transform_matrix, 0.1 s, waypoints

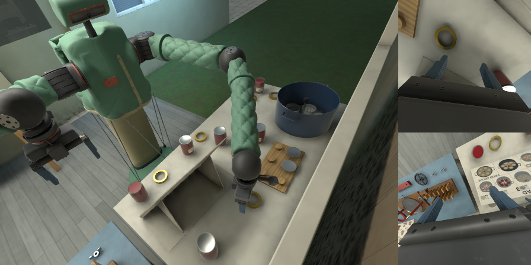R 655 -344 1204, 0 0 -100, 0 100 0, 110. L 961 24 911, 1 -1 -100, 45 -89 1, 76. Base. Camera 1180 -261 1621, -60 40 -70, 66 74 -14
right matrix: -1.000 -0.001 -0.002 0.655 -0.001 1.000 0.001 -0.344 0.002 0.001 -1.000 1.204; gripper: 0.110
left matrix: 0.892 0.451 0.006 0.961 0.451 -0.892 -0.005 0.024 0.003 0.007 -1.000 0.911; gripper: 0.076
base: 0.000 0.000 0.000

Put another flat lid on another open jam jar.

right matrix: -1.000 0.000 -0.001 0.655 0.000 1.000 0.000 -0.345 0.001 0.000 -1.000 1.204
left matrix: 0.918 0.397 0.001 0.962 0.397 -0.918 0.001 0.088 0.002 0.000 -1.000 0.906
